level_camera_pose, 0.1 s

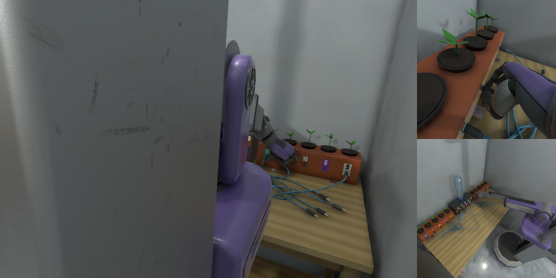R 324 407 1037, 17 90 41, 91 3 -42, 0, tips 14 38 104, 19 58 103, 7 33 70, -8 28 63, -17 31 56. Base. Camera 444, 1 30 96, 100 -5 0
R581602509517590541591503458000t500500500i500500500m500500500r500500500l500500500 B500500500

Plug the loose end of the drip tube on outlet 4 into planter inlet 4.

R580602509516590541591503459000t505511492i502490492m500501507r499501506l501500504 B501500500
